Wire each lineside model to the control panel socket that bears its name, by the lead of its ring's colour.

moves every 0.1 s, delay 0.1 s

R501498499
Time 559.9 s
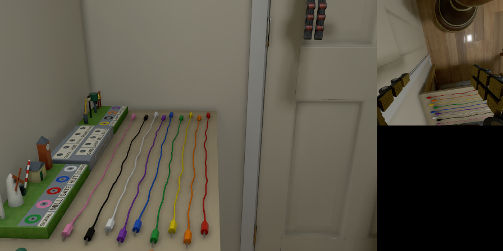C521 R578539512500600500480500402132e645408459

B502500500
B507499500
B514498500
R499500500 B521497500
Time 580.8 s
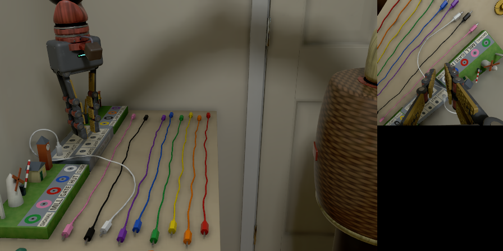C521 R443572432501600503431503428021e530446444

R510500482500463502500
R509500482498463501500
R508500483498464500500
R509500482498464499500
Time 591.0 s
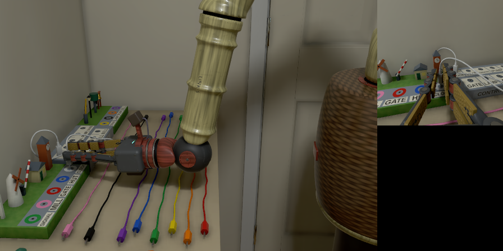C521 R430593444403510524524500597013e530487436

R503506500
R503506500
R504505500
R505507501
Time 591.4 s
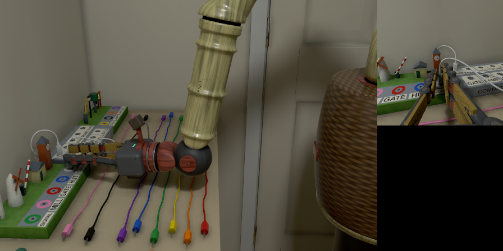C521 R430595444403509524524500597013e530490436

R505509501
R506510501
R506510501
R505510501
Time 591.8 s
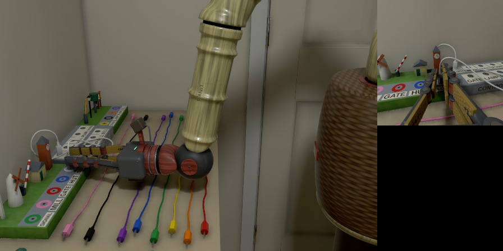C521 R431596444403508523524500597011e529491436

R506511502
R507513502
R507515502
R508516502
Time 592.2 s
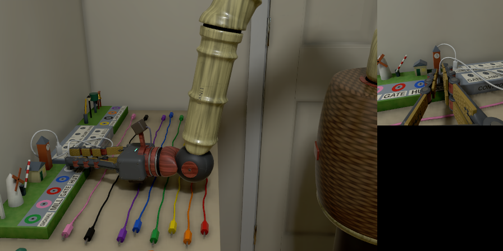C521 R431597444403506524524501597011e529493435

R508515502
hold
R501498501500500500500
hold
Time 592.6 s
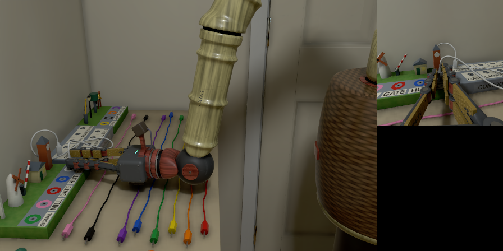C521 R431597444403506523524500597011e529494435

hold
hold
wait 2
R501498501499500500510
hold
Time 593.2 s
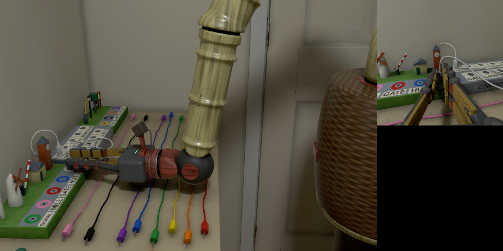C521 R431597444403506524524500597011e529493435

hold
hold
hold
hold
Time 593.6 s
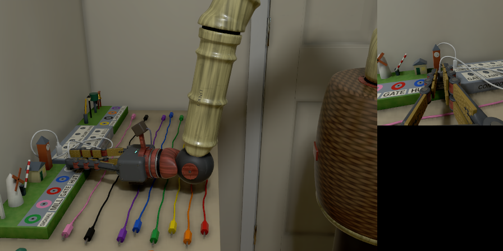C521 R431597444403507524524501597014e529493435

hold
hold
R508496498
R520490494
R531476493500503499500
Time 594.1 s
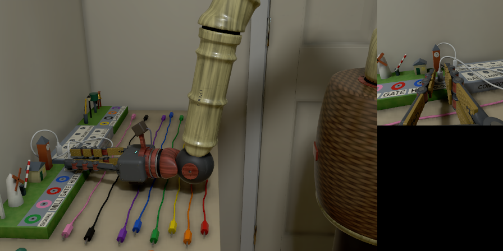C521 R431597443403506524524501597021e529493435

R536456496500508498500
R533450506499516496500
R527460522497525493500
R519476532495532491500
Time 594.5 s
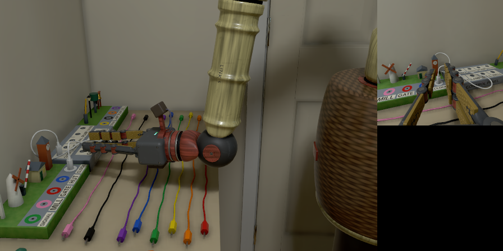C521 R445584442406510533533500594021e537476429

R513486532493536490500
R509490527492536491500
R507492524491536492500
R507493524490536493500
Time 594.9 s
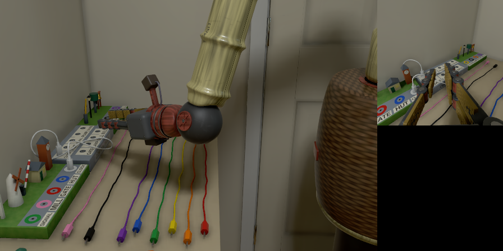C521 R451577454432525569572500570021e540465424

R506494524488536494500
R505495524488535495500
R504495525488535497500
R504496525487535498500
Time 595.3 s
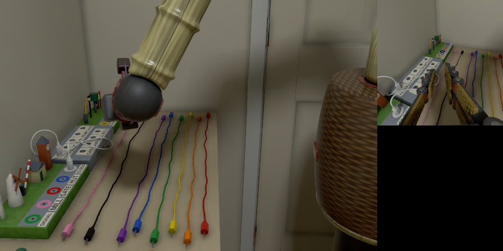C521 R453576463474542587596500528021e533465426

R505496526487536500500
R506496527488535502500
R506496528488535503500
R506496529488535504500
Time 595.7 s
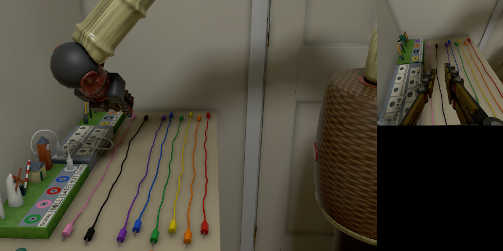C521 R454575473517557580598500479021e523469436

R507497529489535506500
R508497529490534507500
R509497529491534508500
R509497529492534509500
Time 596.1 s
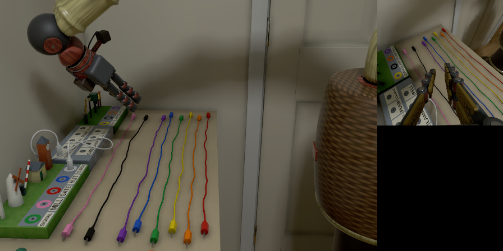C521 R456574484546570554577500436021e517473452

R510498529493535510500
R510498529495534511500
R512499529496534511500
R512499528497534511500
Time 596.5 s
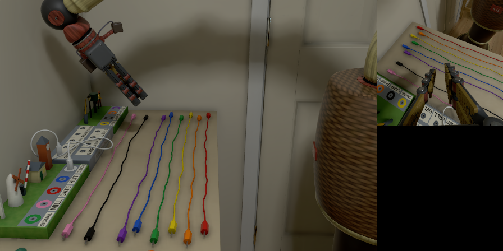C521 R459574496554581522538500407021e517472470

R512499527498534512500
R512498527500534512500
R513499526502534512500
R513499526503534512500
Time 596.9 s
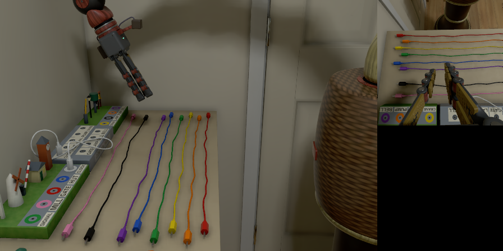C521 R464574507544590495490499400021e524465484

R513500525504534511500
R513500524506534511500
R512500523508534510500
R512500523509534509500
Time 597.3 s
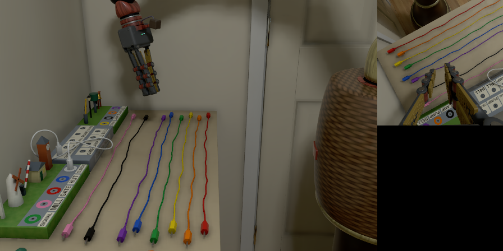C521 R468575518523596484444499417021e536455493

R512501523509534508500
R513503524510533507500
R513504526511533505500
R514508529512534504500
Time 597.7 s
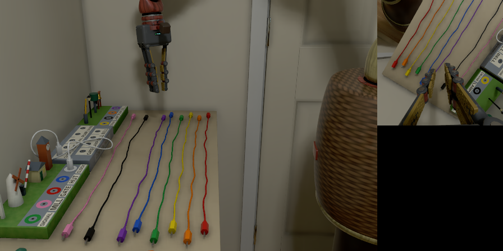C521 R473576528505599489412499452021e546447495

R515515535512534502500
R515527533511529501500
R510540524508520500500
R506544512505511500500
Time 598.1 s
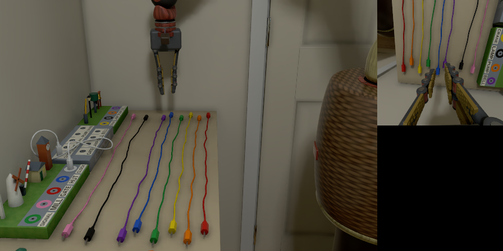C521 R479583541500600504400500497021e549447498

R503538504
R501523500
R502509498
hold
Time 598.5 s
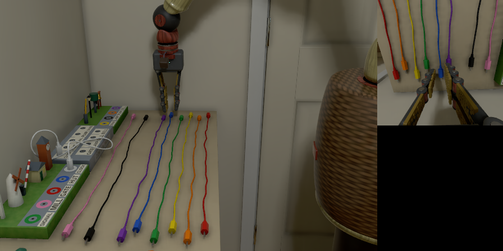C521 R480599545501600508400500507021e545456501

R501498498
hold
R500499499
hold
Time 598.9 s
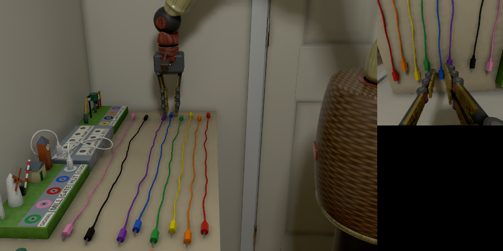C521 R480599544500600508400500507021e544456501

R500498498
hold
hold
hold
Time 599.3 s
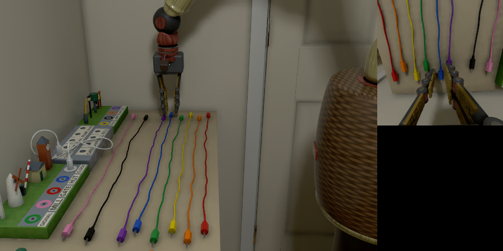C521 R480599544501600508400500506021e544456501

R500500491500500500495
R500502483
R501503478
R501503479
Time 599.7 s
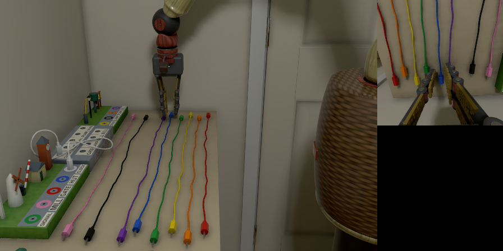C521 R480600540501600508400500507021e544456499

R500503486
R500502495
R501501500
hold
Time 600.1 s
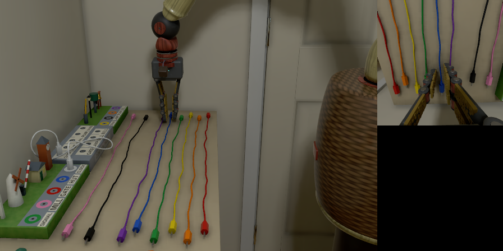C521 R479602536501600508400500507016e543456497

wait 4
R501498499
hold
hold
R501499499
R501502499
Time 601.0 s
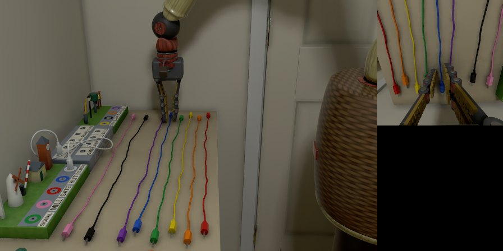C521 R480602536501600508400500506016e543456497

R501504499
R501504499
R501504500
R501504499
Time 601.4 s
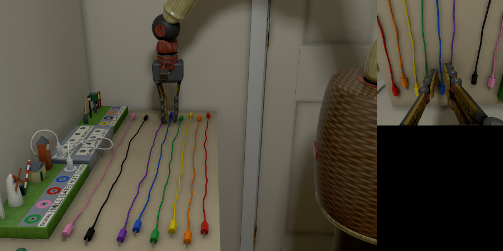C521 R480604536501600508400500507016e542457497

R501505499
R501498499
hold
hold
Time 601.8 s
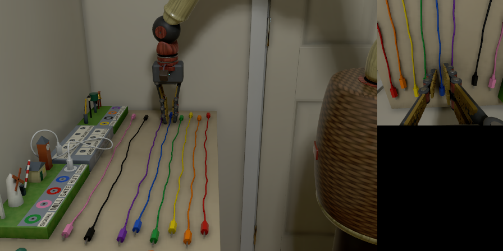C521 R480605536500600508400500506016e542458497

hold
hold
hold
R501499499501500500505
hold
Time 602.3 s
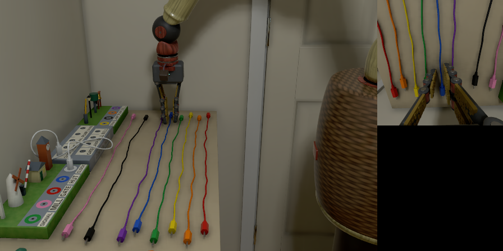C521 R480605536501600508400500507016e542458497

hold
hold
hold
hold
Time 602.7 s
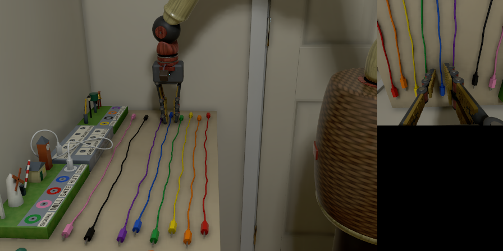C521 R480605536501600509400500507021e542458497

R500499500
R499499504
R499498509
R500499514
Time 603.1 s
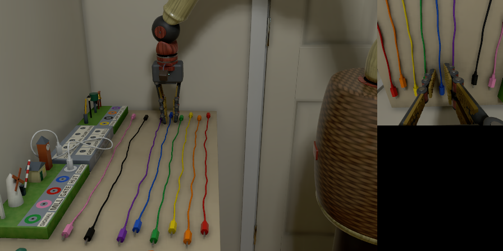C521 R479605537501600509400500506021e542458497

R501499518
R502499517
R502499514
R502499508
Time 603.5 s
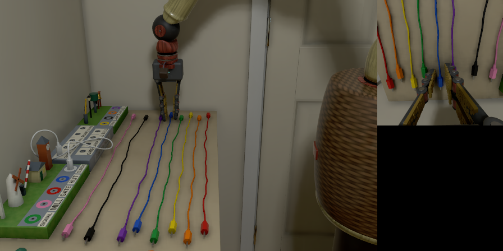C521 R479605543501600508400500506021e542460501

R501500504
hold
hold
R501500499500500500479
hold
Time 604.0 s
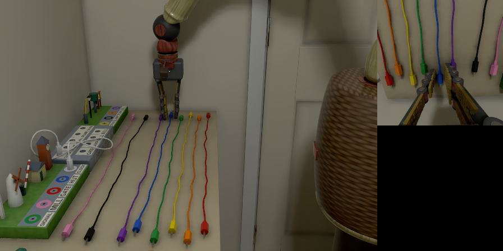C521 R479605545500600508400500506021e542460502

hold
hold
R502499499
hold
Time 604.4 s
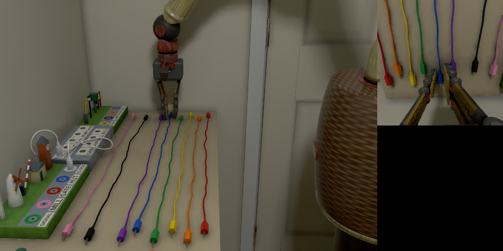C521 R479605545500600508400500506014e542460502

hold
hold
R501497498
R500486495
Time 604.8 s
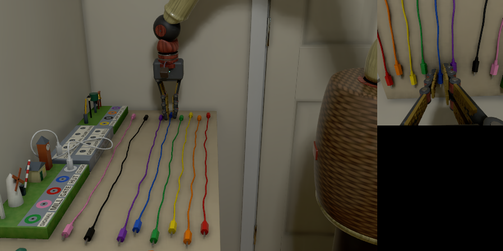C521 R479605545500600508400500506013e542460502

R499471490
R491456480497503501500
R483451468492507501500
R475456462485512501500
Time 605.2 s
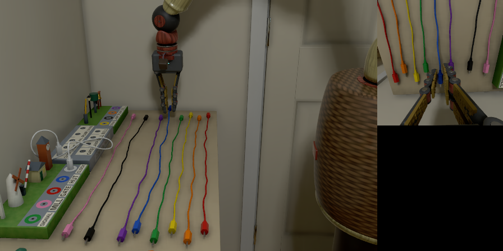C521 R478595541500600507400499508012e545454498

R471466461480516503500
R472477465477518505500
R476481468476519507500
R478482469477519509500
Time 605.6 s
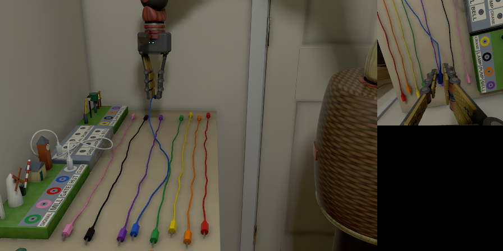C521 R468581526496599484404500527012e545449497

R479483468478519511500
R479486467478519512500
R478487468479519513500
R478488467480519515500
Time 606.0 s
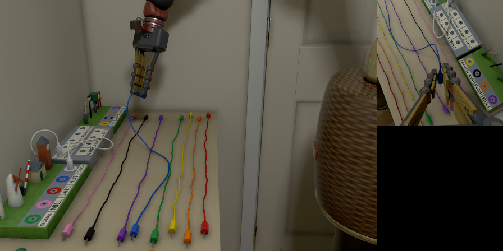C521 R459575513475588459414500551012e547449499

R478489466481519516500
R478490465483520517500
R478491464484519518500
R478493463485519519500
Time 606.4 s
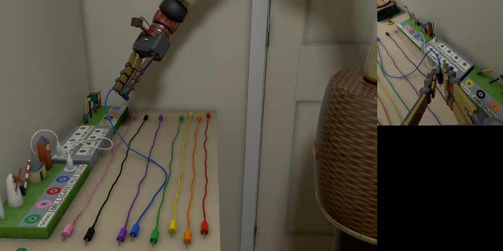C521 R449571500447567449431500572012e550450497

R477494464486519520500
R475496463488520520500
R473497463489519521500
R465505464491518521500
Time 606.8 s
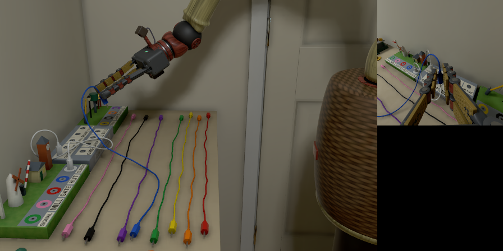C521 R439569485420540456452500588012e551456489

R457513468493517520500
R460528477495513514500
R472540487497508509500
R485540495
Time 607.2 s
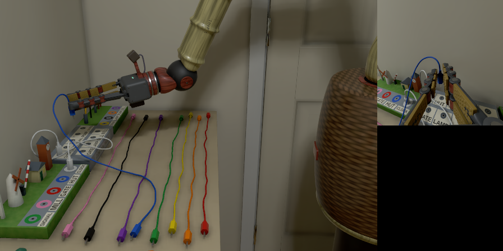C521 R424574472405514472472500596012e542475478

R494532499
R499516501500501500500
R502506500
hold
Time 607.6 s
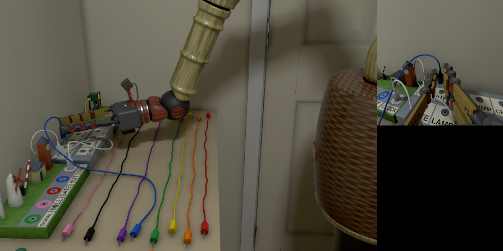C521 R419588471404510475475500597012e536489476

hold
hold
Re501508500
hold
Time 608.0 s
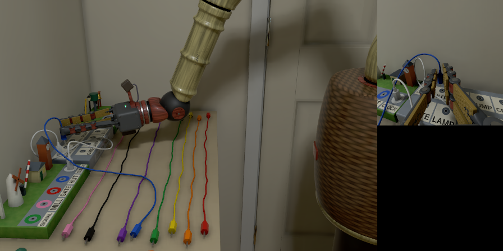C521 R419588470404511475475500597012e536489476

hold
R502498501
R503498503
R503499504
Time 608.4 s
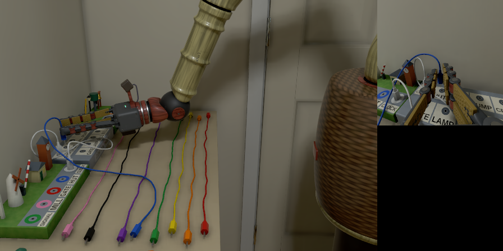C521 R419588471404511475475500597012e537489476

R503501503
R502503501
R502504500
R501504500
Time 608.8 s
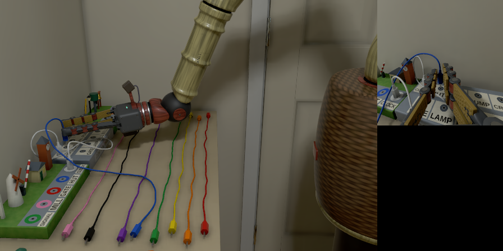C521 R420589471404511475475500597012e537490477

R501503501
R501503501
R502504501
R503506500
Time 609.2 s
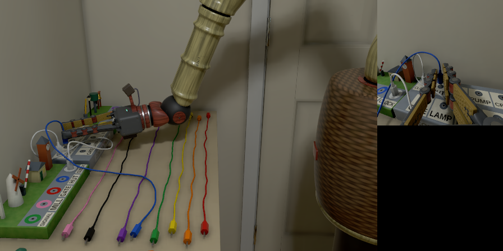C521 R419591472404510475475500597012e536492477

R504505500
R504505500
R505506500
R505507499
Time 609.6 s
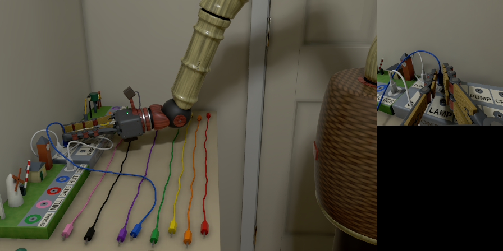C521 R420593472404509475475500597013e536494477

R505508499
R506509499
R506511499
R506511500
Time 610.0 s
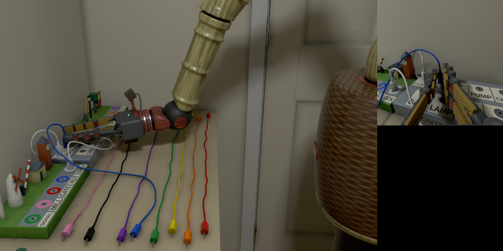C521 R420594472403509475475499597012e535495477

R506511499
R507513499
R508515499
R508516499
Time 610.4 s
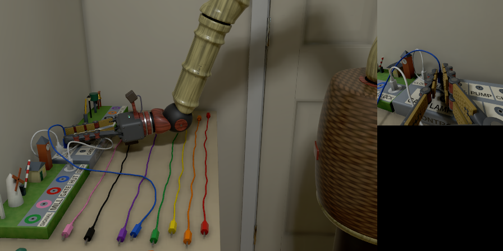C521 R420594472403507475475499597011e535497477

hold
hold
R508513499
hold
R501498500500500500500
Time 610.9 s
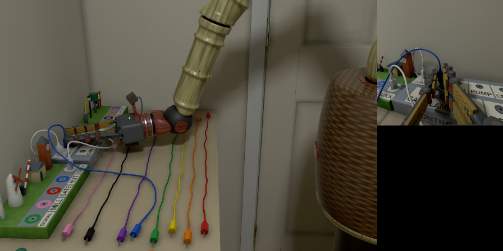C521 R420595472403507475475499597011e535498477

hold
hold
hold
R502497500
